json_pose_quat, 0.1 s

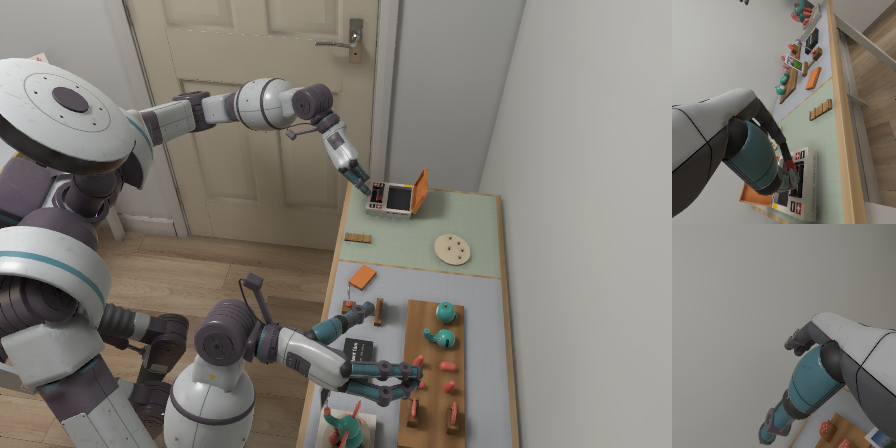R 706 -321 1108, 90 40 -20, 42 -90 8, 119, tips 21 -14 152, 30 130 154, 6 130 155. L 706 309 864, 53 -7 -85, -25 94 -24, 27, tips 21 -24 153, 22 -88 155, 9 -55 79. Base. Camera 620 -791 1874, 1 69 -73, 100 -1 0
{"right": {"position": [0.706, -0.321, 1.108], "rotation": [0.106, -0.749, -0.192, -0.625], "gripper": 0.119, "thumb": [0.021, -0.014, 0.152], "index": [0.030, 0.130, 0.154], "middle": [0.006, 0.130, 0.155]}, "left": {"position": [0.706, 0.309, 0.864], "rotation": [0.266, -0.155, 0.948, -0.081], "gripper": 0.027, "thumb": [0.021, -0.024, 0.153], "index": [0.022, -0.088, 0.155], "middle": [0.009, -0.055, 0.079]}, "base": [0.000, 0.000, 0.000]}

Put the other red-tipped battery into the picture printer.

{"left": {"position": [0.711, 0.323, 0.865], "rotation": [0.273, -0.002, 0.961, -0.046], "gripper": 0.012, "thumb": [0.022, -0.034, 0.151], "index": [0.023, -0.079, 0.153]}}
